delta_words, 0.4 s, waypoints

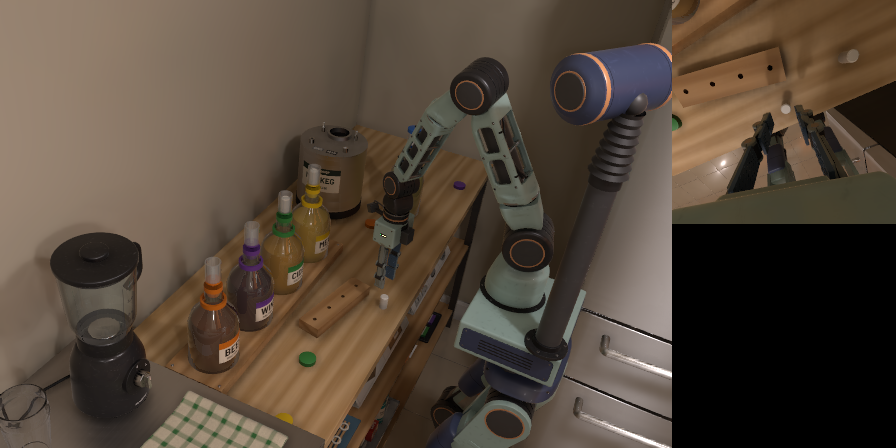R 233 1115 1415, 0 100 -1, 59 0 81, 40. Base. Camera 1219, 5 56 82, 100 -9 0

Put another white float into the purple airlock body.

R right 5 down 6 near 2 tipaway 0 B500500500
